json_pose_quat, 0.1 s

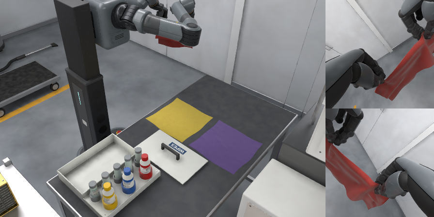R 533 -170 249, 3 0 -100, 83 56 2, 0, tips 15 40 124, 24 53 125, 6 50 126, -14 43 56. L 470 -22 256, 0 0 -100, -99 -17 0, 0, tips 15 -44 123, 24 -51 124, 6 -51 125, -14 -43 56. Base. Camera -806 -1332 1039, 54 56 -63, 71 -70 0
{"right": {"position": [0.533, -0.170, 0.249], "rotation": [0.013, 0.469, 0.883, 0.006], "gripper": 0.000, "thumb": [0.015, 0.040, 0.124], "index": [0.024, 0.053, 0.125], "middle": [0.006, 0.050, 0.126], "ring": [-0.014, 0.043, 0.056]}, "left": {"position": [0.470, -0.022, 0.256], "rotation": [0.002, 0.765, -0.644, 0.000], "gripper": 0.000, "thumb": [0.015, -0.044, 0.123], "index": [0.024, -0.051, 0.124], "middle": [0.006, -0.051, 0.125], "ring": [-0.014, -0.043, 0.056]}, "base": [0.000, 0.000, 0.000]}

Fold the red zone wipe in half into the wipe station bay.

{"right": {"thumb": [0.021, 0.075, 0.107], "index": [0.023, 0.035, 0.117], "middle": [0.006, 0.032, 0.115], "ring": [-0.013, 0.043, 0.056]}, "left": {"thumb": [0.022, -0.074, 0.107], "index": [0.023, -0.038, 0.117], "middle": [0.006, -0.035, 0.116], "ring": [-0.013, -0.043, 0.056]}, "base": [-0.056, 0.000, 0.000]}
